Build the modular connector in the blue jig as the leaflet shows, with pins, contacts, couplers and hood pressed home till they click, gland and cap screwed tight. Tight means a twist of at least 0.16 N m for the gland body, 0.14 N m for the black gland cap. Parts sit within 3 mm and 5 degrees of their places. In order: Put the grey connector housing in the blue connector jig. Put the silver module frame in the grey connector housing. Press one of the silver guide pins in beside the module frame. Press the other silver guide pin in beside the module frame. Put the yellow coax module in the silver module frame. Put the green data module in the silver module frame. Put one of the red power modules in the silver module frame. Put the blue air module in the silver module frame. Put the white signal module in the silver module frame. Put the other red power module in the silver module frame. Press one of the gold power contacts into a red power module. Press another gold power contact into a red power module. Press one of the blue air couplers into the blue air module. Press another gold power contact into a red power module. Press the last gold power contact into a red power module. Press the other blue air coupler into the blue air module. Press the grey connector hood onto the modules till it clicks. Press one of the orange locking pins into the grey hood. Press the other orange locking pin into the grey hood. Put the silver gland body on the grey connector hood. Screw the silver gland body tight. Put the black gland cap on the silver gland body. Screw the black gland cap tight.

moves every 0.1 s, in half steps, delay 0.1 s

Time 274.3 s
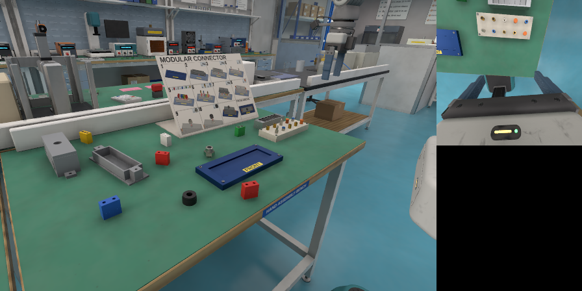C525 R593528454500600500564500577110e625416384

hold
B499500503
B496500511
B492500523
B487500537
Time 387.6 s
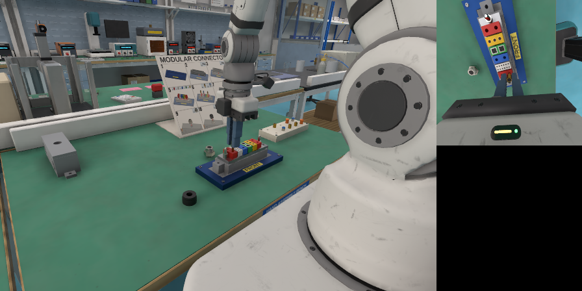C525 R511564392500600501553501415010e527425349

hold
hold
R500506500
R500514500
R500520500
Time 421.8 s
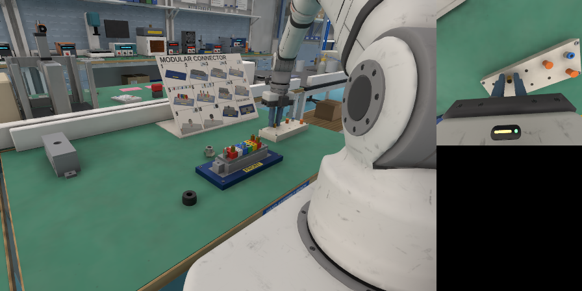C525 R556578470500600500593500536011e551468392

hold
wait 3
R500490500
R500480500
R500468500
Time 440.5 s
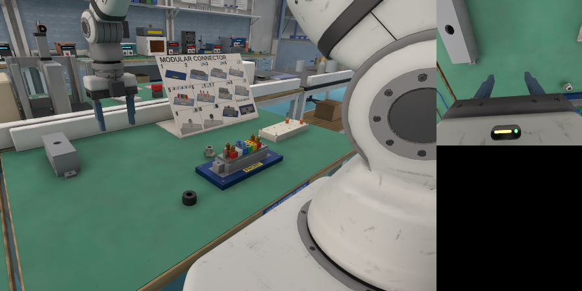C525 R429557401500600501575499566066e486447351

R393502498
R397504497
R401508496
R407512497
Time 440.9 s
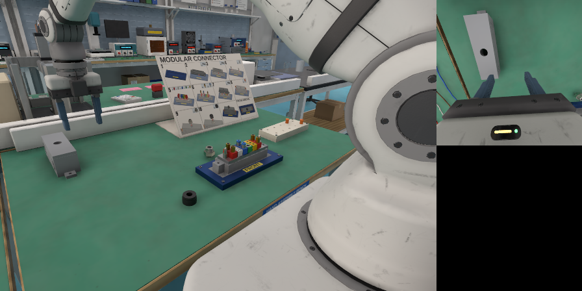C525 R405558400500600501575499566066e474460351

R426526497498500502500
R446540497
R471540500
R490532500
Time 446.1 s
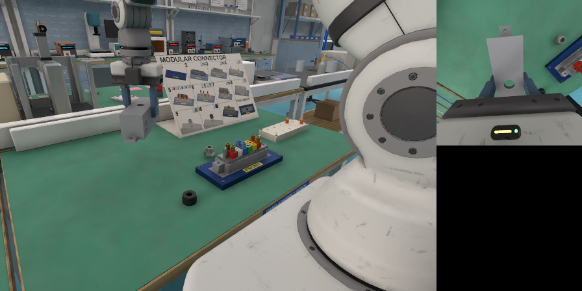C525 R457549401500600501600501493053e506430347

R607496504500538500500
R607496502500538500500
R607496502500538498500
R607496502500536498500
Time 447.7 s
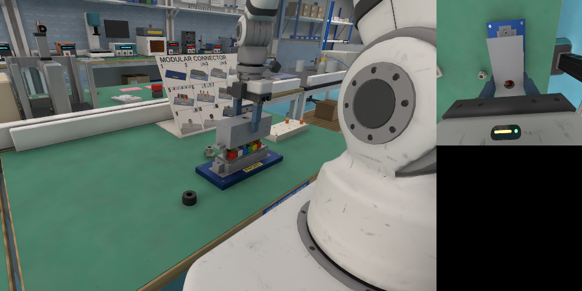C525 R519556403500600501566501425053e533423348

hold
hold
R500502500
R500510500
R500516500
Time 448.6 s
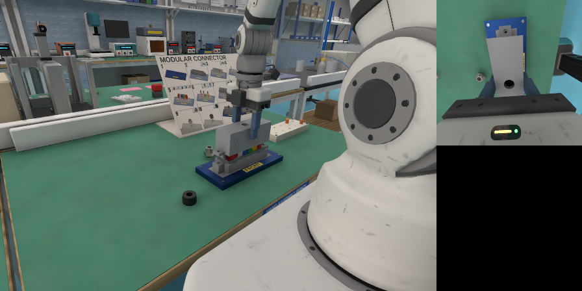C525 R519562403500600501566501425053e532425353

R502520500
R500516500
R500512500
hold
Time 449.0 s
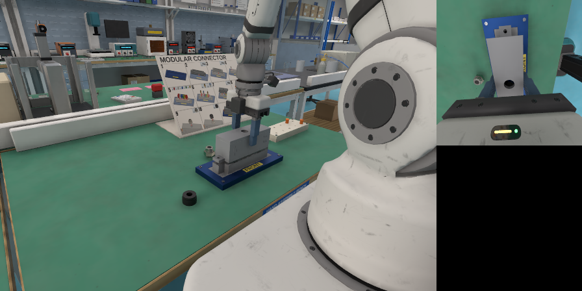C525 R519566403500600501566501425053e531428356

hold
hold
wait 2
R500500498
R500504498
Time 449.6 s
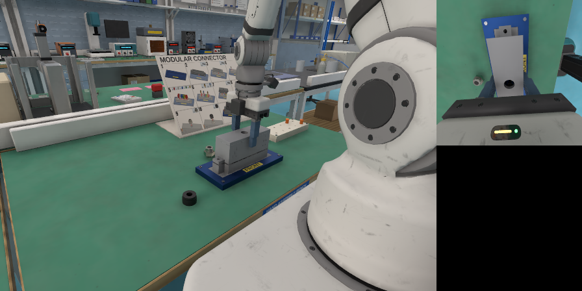C525 R519566403500600501566501425053e531428356

R500508500
R500510500
R500514500
R500516500
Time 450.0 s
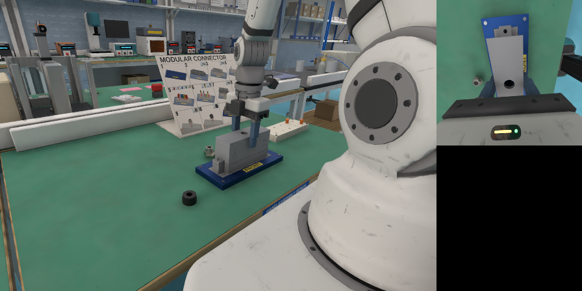C525 R519567403500600501566501425053e531428357

hold
hold
R500510500
R500508500500500500510
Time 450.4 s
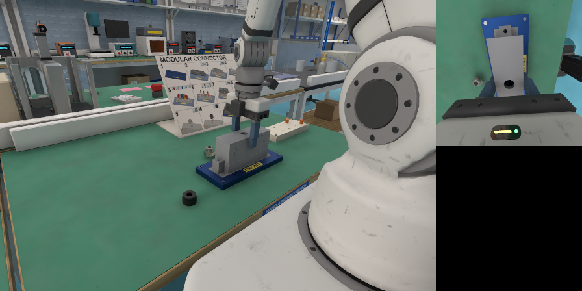C525 R519567403500600501566501425053e531428357

R500508500500500500508
hold
hold
R502500498
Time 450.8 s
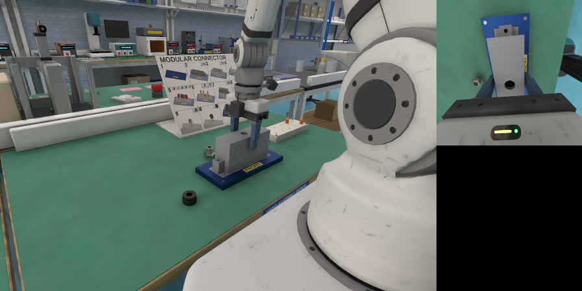C525 R519568403500600501566500425061e531429358

R500488498
R500480500
R500472500
R500468500
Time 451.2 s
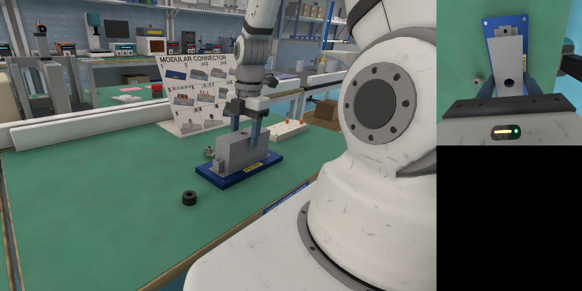C525 R519564403500600501566501425061e531427355

R500466500
R503464503
R512458518
R524454536500500500463
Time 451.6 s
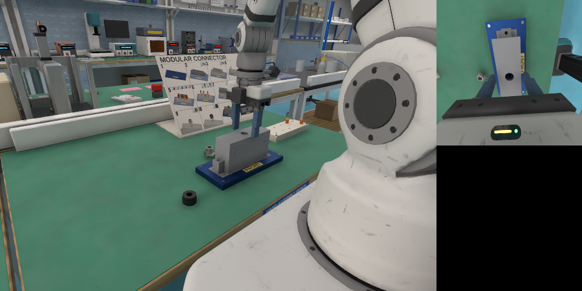C525 R520557404500600501566501425061e533424350

R540464561
R552480581
R558492592
R558498592
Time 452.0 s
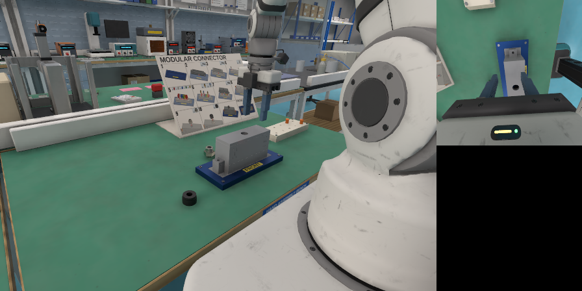C525 R530551419500600501566501425041e538426355

R558500592
R558500592
R560500591
R560500591
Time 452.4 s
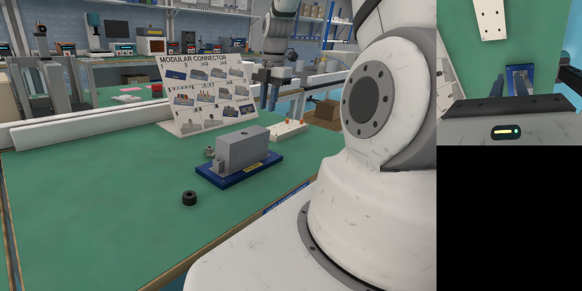C525 R543551438500600500566500425024e544434366

R560500591
R559500594
R558500592
R558502592
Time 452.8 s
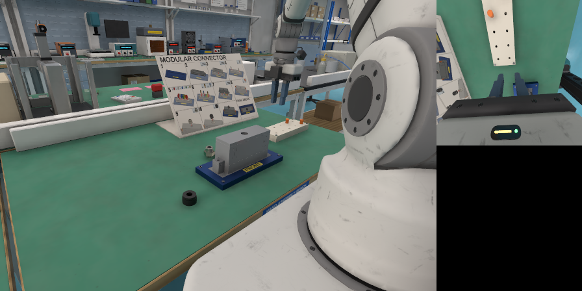C525 R555551457500600500566500425024e550445377

R558504590
R556506588
R554510583
R548520574
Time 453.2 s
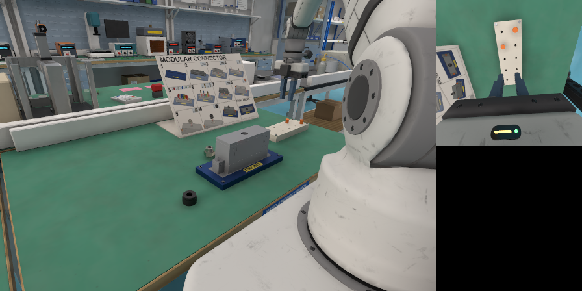C525 R567552475500600500566500425024e556461388

R534538552
R516556529
R506564511
R503564503
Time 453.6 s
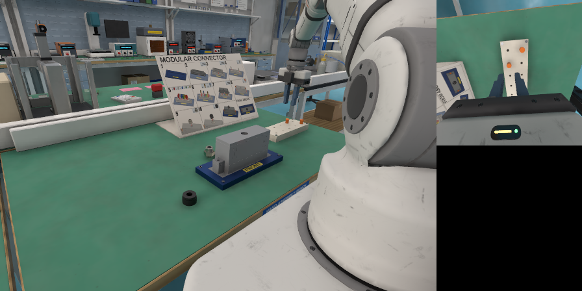C525 R572562482500600500566500425024e559475395

R500554500
R500538500
R500518500
hold
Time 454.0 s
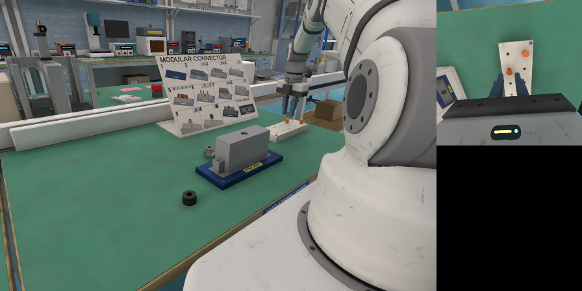C525 R572571482500600501566500425024e559480396

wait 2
R500500498
hold
R500506500
R500512500
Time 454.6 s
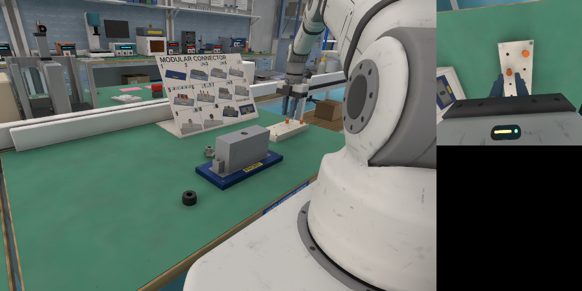C525 R572571482500600501566501425024e559480396

R500524500
R500530500
R500528500
R500518500
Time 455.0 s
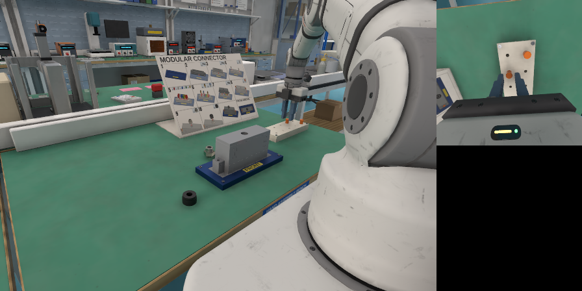C525 R572576482500600501566500425024e559483397

R500506500
hold
R500500500500500500476
hold
hold
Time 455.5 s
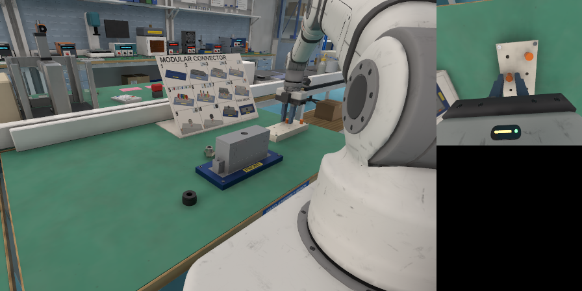C525 R572578482500600501566501425024e559483397

hold
hold
hold
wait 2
R500490498
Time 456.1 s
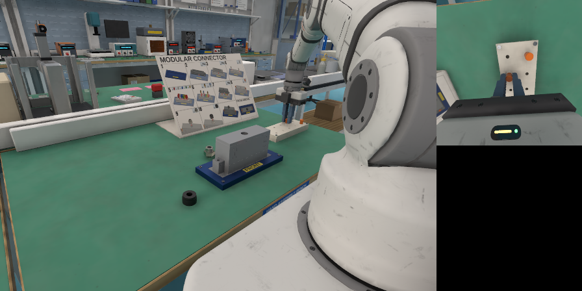C525 R572578482500600501566500425013e559483397

R500480498
R500470500
R500466500
R500452500
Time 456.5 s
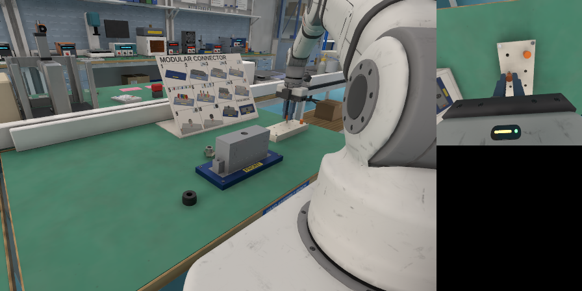C525 R572572482500600501566501425013e559480396

R500434500
R502412500
R499404496
R482414475
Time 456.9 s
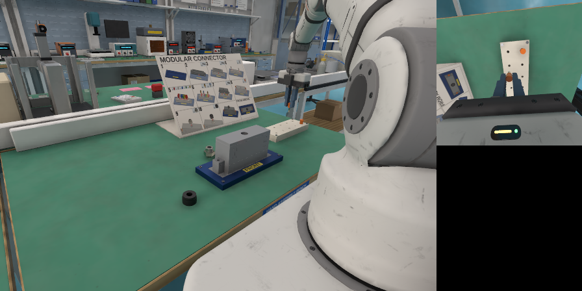C525 R572556482500600501566501425013e559472393

R463434451
R448460429
R442480418498500500500
R439494413
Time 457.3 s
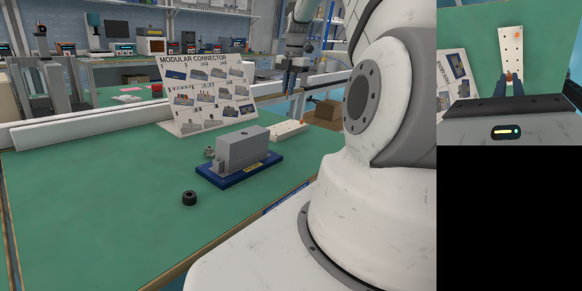C525 R562547469500600501566501425013e553453383

R436496411
R436498411
R437498413
R437498413
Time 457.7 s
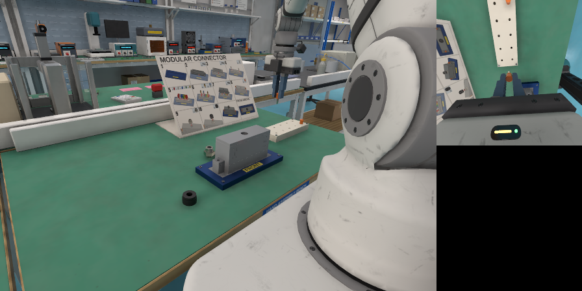C525 R547546449500600501566500425013e547439372

R438498411
R438498411
R439500413
R437500413
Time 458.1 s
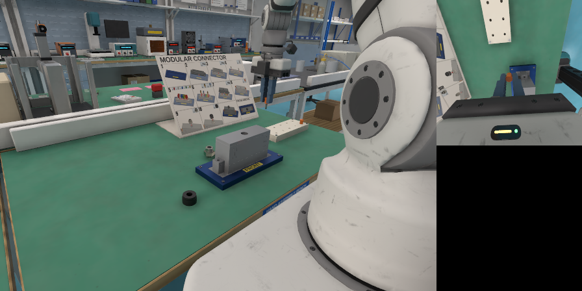C525 R534546431500600501566500425013e541430360

R437500413
R439498413
R439498413
R439498413
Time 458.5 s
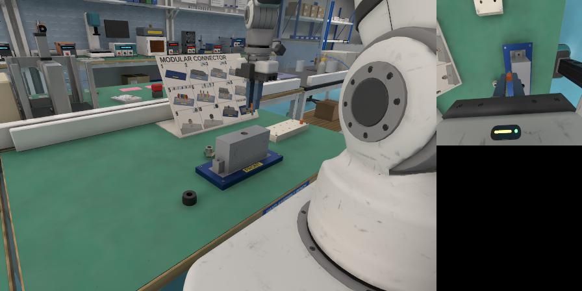C525 R522546415500600501566501425013e535423349

R437500413
R439502415
R442504418
R445510424
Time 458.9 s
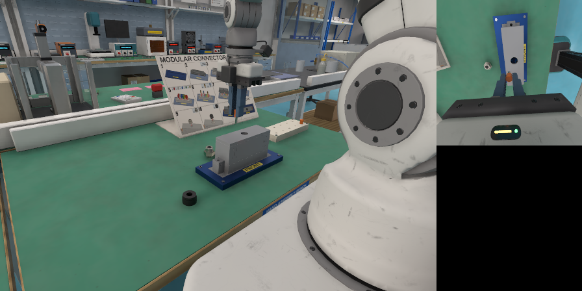C525 R509547398500600501566501425013e531419339

R451520431
R465536452
R480552474
R492564491
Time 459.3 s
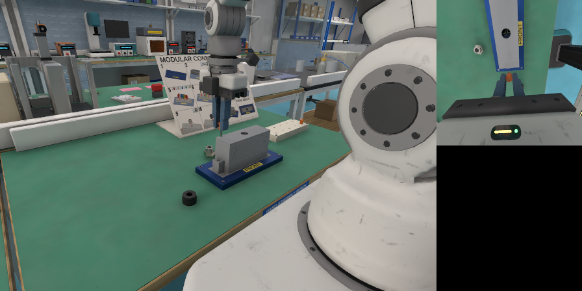C525 R501556387500600500566500425013e526420339

R500566498
R502552500
R502536500
R500518500
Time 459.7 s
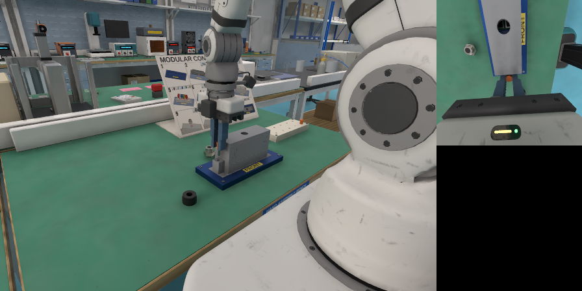C525 R501565387500600500566500425013e522425347

hold
hold
hold
R500500500
R500504500
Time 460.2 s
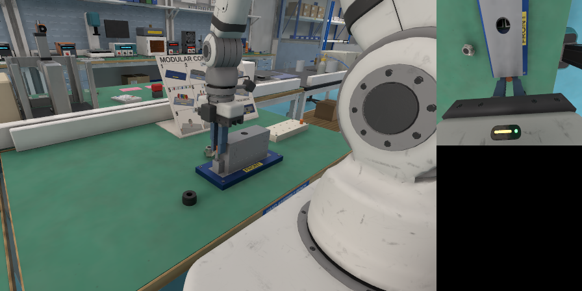C525 R501566387500600500566500425013e521425348

R500508500
R500508500
R500506500
R500506500
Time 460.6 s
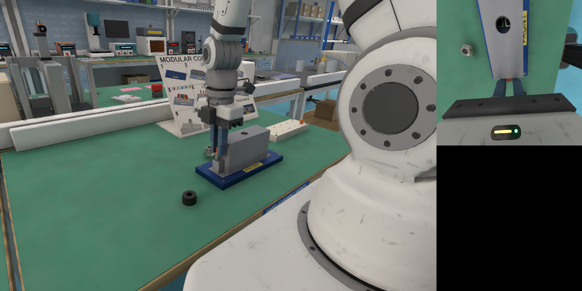C525 R501568387500600500566500425013e521426349

hold
R500502500
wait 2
R500504500
R500510500
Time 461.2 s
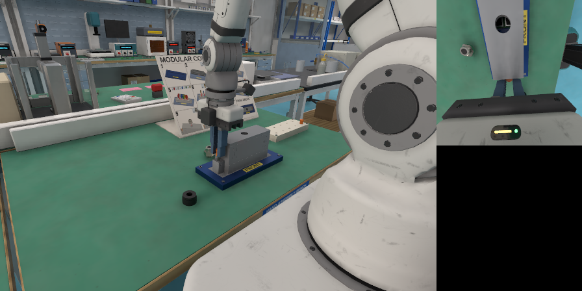C525 R501568387500600500566501425013e520426350

R500518500
R502522500
R502520500
R502520500
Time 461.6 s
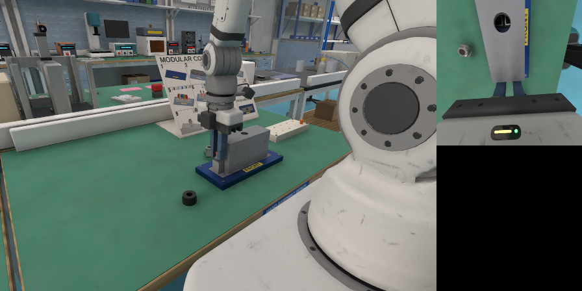C525 R501571387500600500566501425013e519428352

R500522500500500500500
R500518500
hold
hold
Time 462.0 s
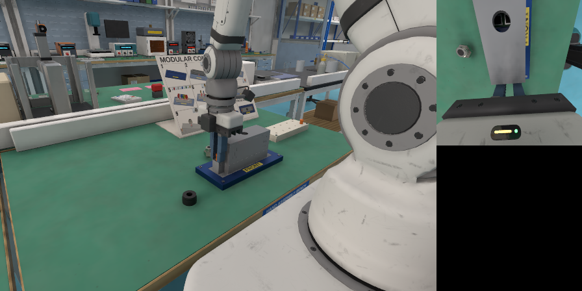C525 R501572387499600501566501425013e519429353

R502510500
R502504500500500500510
R502502500
hold
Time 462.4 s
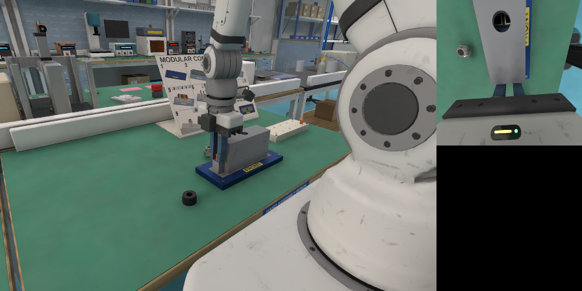C525 R501572387499600501566501425018e519428352

hold
R500498500
R500490500
R500480500
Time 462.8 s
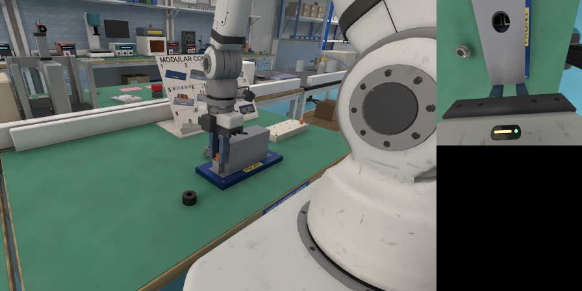C525 R501571387499600501566501425023e519428352

R500470500
R500458500
R500438500
R506422507500496500500
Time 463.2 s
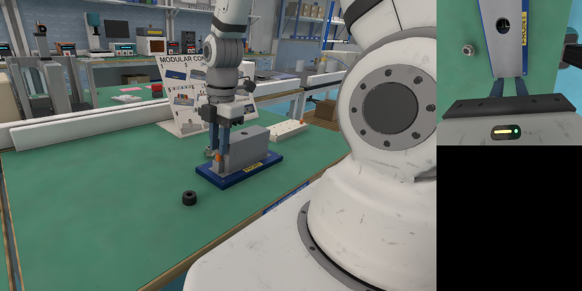C525 R501563387499600501566501425023e523423345

R527432533500482500500
R554454560500468500500
R570478579500460498500
R573488583500458498500
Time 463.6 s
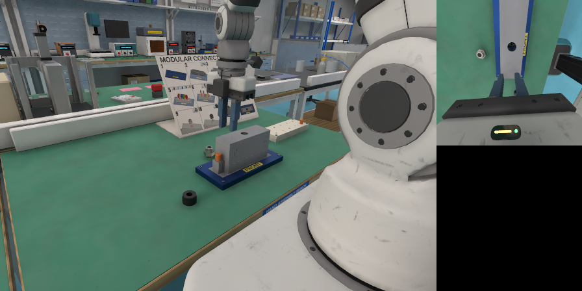C525 R511552397499600501579501439023e531420342

R573496583500456498500
R575500584500456500500
R576502586500456500500
R575502584502456498500
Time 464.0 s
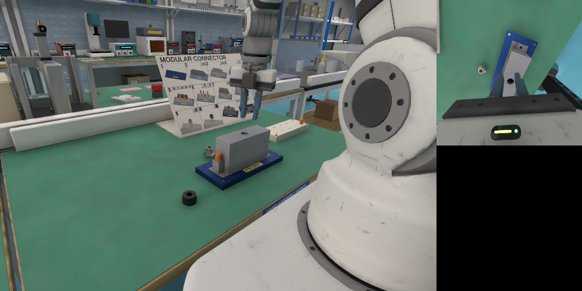C525 R527551415499600500594501467023e537424352

R575502584502456498500
R575502584500456498500
R575502584500456500500
R573502585502456500500
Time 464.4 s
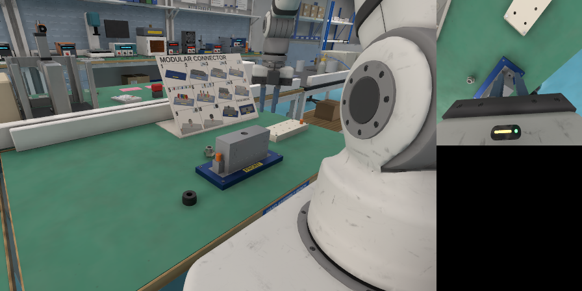C525 R542551432499600500600501498023e544431362

R573500585502456500500
R575500584502456498500
R575500584502456498500
R575500584502456500500
